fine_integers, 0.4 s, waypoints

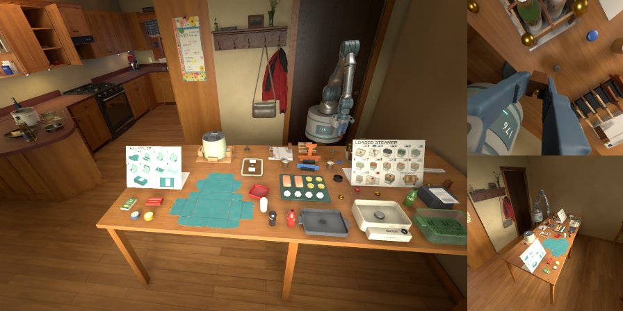R 370 103 945, -1 2 -100, 74 -67 -1, 27. Base. Camera 1998 -74 1730, -76 -36 -55, -38 92 -7
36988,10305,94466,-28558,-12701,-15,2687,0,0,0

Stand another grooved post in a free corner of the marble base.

45256,-2360,94429,-29974,-9356,-36,0,10,9,1
